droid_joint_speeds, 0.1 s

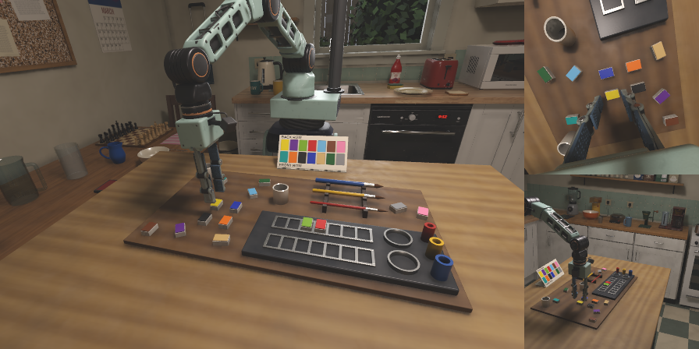R joints 8 58 -1 59 5 64 78, 672 -74 63, -1 7 -100, 100 3 -1, 42. Torso joints 434. Base. Camera 1168 230 383, -84 -30 -45, -32 95 -4

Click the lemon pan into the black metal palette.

[-0.01, 0.11, -0.01, -0.05, 0.01, -0.05, 0.00, 0.70, -0.001, 0.000, 0.000, 0.00]
